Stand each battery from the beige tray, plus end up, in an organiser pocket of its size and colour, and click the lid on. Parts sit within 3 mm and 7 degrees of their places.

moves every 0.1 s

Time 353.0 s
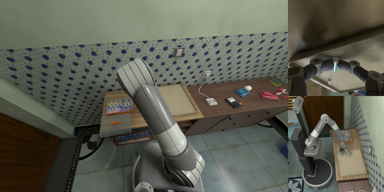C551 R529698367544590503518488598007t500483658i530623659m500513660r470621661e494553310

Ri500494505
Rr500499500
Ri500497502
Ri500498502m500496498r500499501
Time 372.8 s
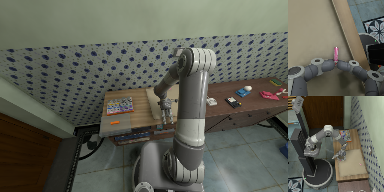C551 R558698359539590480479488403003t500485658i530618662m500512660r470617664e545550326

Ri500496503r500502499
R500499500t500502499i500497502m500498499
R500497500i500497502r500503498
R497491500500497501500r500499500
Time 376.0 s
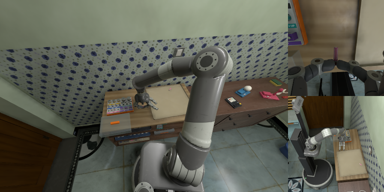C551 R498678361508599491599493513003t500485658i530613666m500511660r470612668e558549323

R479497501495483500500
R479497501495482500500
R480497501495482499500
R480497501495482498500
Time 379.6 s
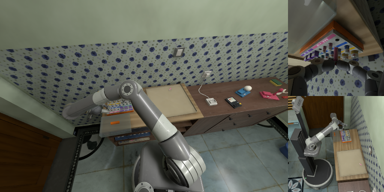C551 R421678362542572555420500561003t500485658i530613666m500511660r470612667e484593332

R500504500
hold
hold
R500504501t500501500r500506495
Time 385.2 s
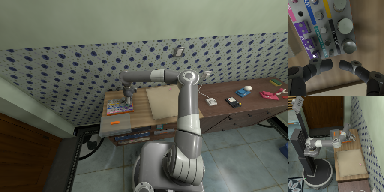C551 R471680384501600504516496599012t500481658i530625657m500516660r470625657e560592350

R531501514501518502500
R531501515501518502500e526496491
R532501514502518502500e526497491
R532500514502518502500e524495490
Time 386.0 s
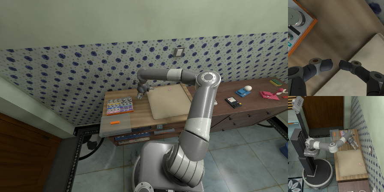C551 R499681397498600509567495574012t500481658i530625657m500516660r470625657e581587341

R531502514503518501500e515494490
R531502514503518501500
R531502514503518501500
R531502514503518501500
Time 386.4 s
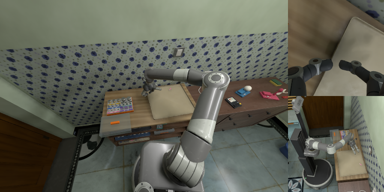C551 R513682403499599514585493552012t500481658i530625657m500517660r470625657e587584337

R531502514503518501500
R531502514503518500500e510497492
R531503514503518500500
R530503514503518500500
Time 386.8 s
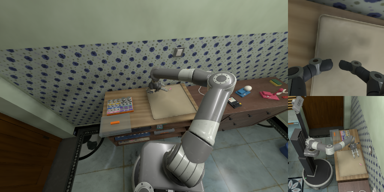C551 R526683410503598518596493526012t500481658i530625657m500517660r470625657e591582333

R530503513503518500500
R530502514503518499500
R531503514503518499500
R531503514503518499500e502499498
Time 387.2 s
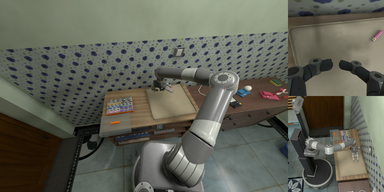C551 R540684416509598520600491498012t500481658i530625657m500517660r470625657e592580331

R531503514503519499500
R531503514503519499500
R529503515503518498500
R530503514503518498500
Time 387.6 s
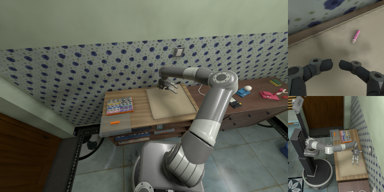C551 R554686422517596521595490469012t500481658i530625657m500517660r470625657e592580331

R530503514503518498500
R530503514503518498500e497505505
R529503514502517498500
R527504513502516498500
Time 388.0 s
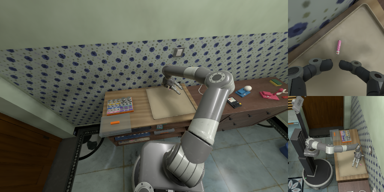C551 R567687429524595518582490444012t500481658i530625657m500517660r470625657e590582333

R519507509501512498500
R510511505501507498500
R505508502
hold
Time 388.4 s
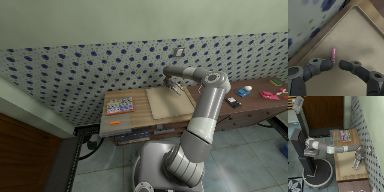C551 R572691430528595517577489437012t500481658i530625657m500517660r470625657e588584336

hold
R500500500
hold
hold
R499500500
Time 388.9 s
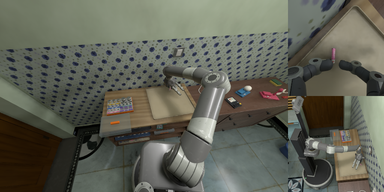C551 R572691431528595517577489437012t500481658i530625657m500517660r470625657e588584336

hold
hold
hold
R500507501
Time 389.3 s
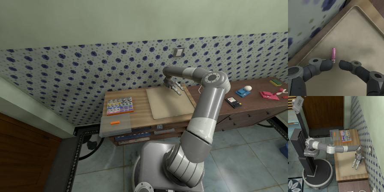C551 R571691431528594517577489437012t500481658i530625657m500516660r470625657e588584336

R499515501
R499515500
R499511500
R499508500
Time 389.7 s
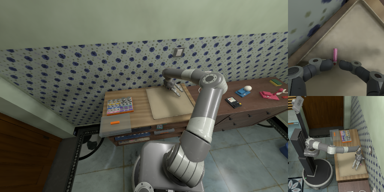C551 R571697431528595517577489437012t500481658i530625657m500517660r470625657e587587338

R500507500
R500504500
hold
hold
Rt500505500m500495500
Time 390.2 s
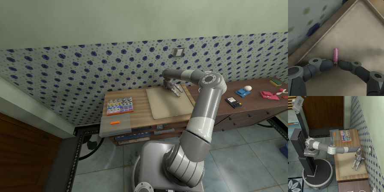C551 R571698431528594517577489437012t500481658i530625657m500516660r470625657e587588338

hold
Rt500505500m500495500
Rt500505500m500495500
Rm500495500
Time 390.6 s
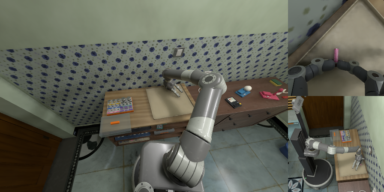C551 R571698431528594517577489437003t500486659i530625657m500512661r470625657e587588338

Rt500500498i500498502m500498498r500498502
Ri500496504r500496503
Ri500495504r500495504
Rt500500499i500497503r500496504
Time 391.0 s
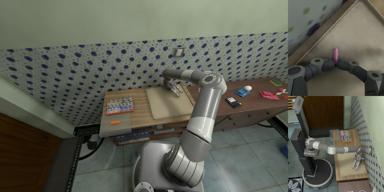C551 R571698431528594517577489437003t500485658i530621660m500511660r470621660e587588338

hold
Ri500498502m500499500r500497502
R498500493i500499500r500500499
R493499481r500501499e506490492
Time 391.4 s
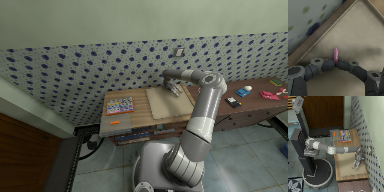C551 R571698430528595517577489437003t500485658i530619662m500511660r470617663e587588338

R489498471t500501500i500501499r500500501
R488499466
R488500468
R491501474r500500499
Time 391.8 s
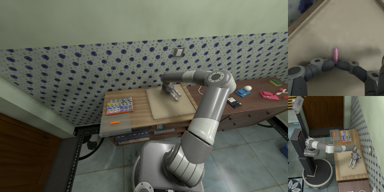C551 R566698418528594518577489437003t500485658i530617664m500511660r470618663e589579333

R494501483m500498499r500502499
Rr500500499
Rr500499500
Rr500499501
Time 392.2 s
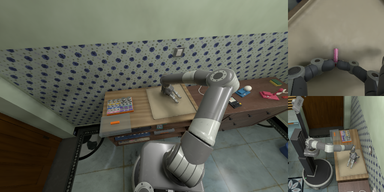C551 R564698412528594518577489437003t500485658i530617664m500511660r470618662e589577331

hold
Ri500502499m500499500
Rt500500499i500501500m500499500r500499500
Rt500498500m500502500
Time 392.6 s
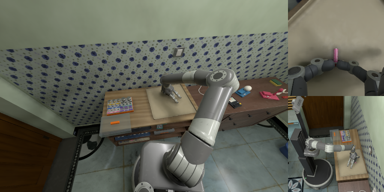C551 R564698412528594517577489437003t500485658i530618663m500511660r470616663e589577332

Rt500497500m500503500
Rt500496500m500505500r500502499
Ri500504497r500505497
Rt500499500i500506495r500506496
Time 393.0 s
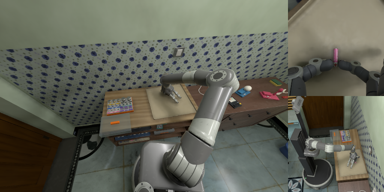C551 R564698412528594517577489437011t500481658i530619662m500516660r470621661e589577332

Ri500506495r500504496
R500494499i500504496r500502498
R500483499r500502498e503492493
R501479498503497502500i500502498
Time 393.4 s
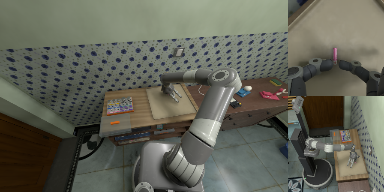C551 R564693412527594518577490437012t500481658i530621661m500516660r470621660e590575330

R502484495508492503500
R503488493512489504500i500503497r500504496
R502489492513487504500i500505496
R502490492513486503500
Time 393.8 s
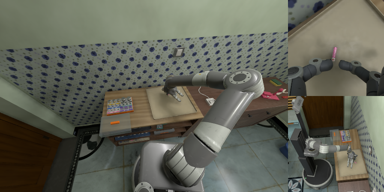C551 R565688409518591538587504451012t500481658i530622660m500516660r470622660e598569319

R501491492513486502500r500503497e523495471
R500491493512486500500i500503497r500503497e523499473
R502492493511485498500e522503475
R502492494511485497500e522506476
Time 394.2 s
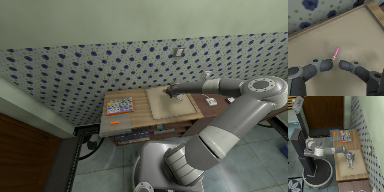C551 R565684407508582556596509473012t500481658i530622659m500516660r470621660e607568307

R502493495511485496500i500503497r500503497e522509477
R501494496509485494500e520511480
R501495497508485493500e517512483
R501496497508486492500r500503497
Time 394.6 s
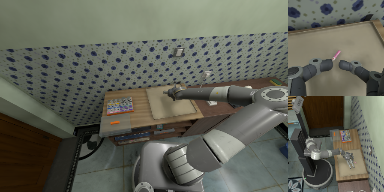C551 R565681405501573568600502497012t500481658i530622659m500516660r470620661e615571298

R501496497507486490500
R501497498506486489500r500503497
R500498499504486488500r500503497
R500498499504487488500r500503497
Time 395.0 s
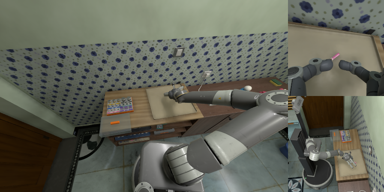C551 R565680405498568573597483518012t500481658i530622659m500516660r470618663e618572295

R500498499504487488500r500503497
R500499499503487487500
R500499500502488487500e497495501
R500500500502488487500
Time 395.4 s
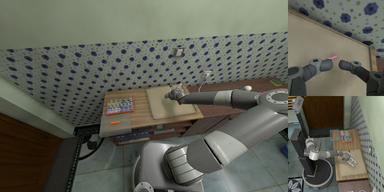C551 R565679404496565576587464535012t500481658i530622659m500516660r470616665e617571294

R500500500502488486500r500506495
R500499500502488486500
R500499500502488486500
R500500500502488486500r500505496
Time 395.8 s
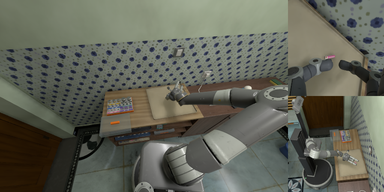C551 R565679404496563577568445548012t500481658i530622659m500516660r470618663e614567296

R500500500502488486500r500505496
R499500500501488486500r500505496
R500500500501489486500r500504496
R500500501501489485500
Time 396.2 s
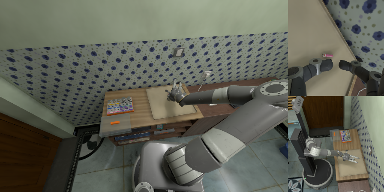C551 R565679404496562578545432557012t500481658i530622659m500516660r470622659e610564298

R500501501500489485500r500503497
R499501502499489486500
R499501501498489486500e483488508
R499502501498489485500r500504496
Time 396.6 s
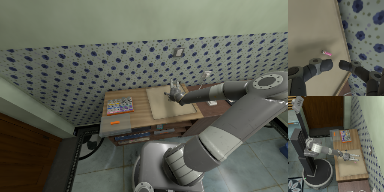C551 R565680405496564576518425564012t500481658i530622659m500516660r470622659e603559301

R499502502498489485500
R499502503497490485500r500504496
R499503503496490485500r500503497
R499503503495490485500
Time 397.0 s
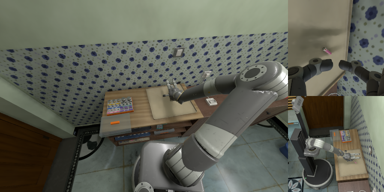C551 R565681406499568574493426567012t500481658i530622659m500516660r470622660e593553306

R499504503494490486500
R499504503493490486500
R499504503493490486500r500503497
R498505503492490487500
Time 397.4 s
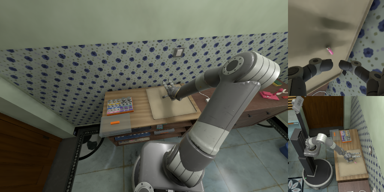C551 R564684407503575566464439571012t500481658i530622659m500516660r470621661e579548312

R499506504492490487500
R499505504492490487500r500503497e463495512
R499505504491491488500e461497512
R499505504491492489500
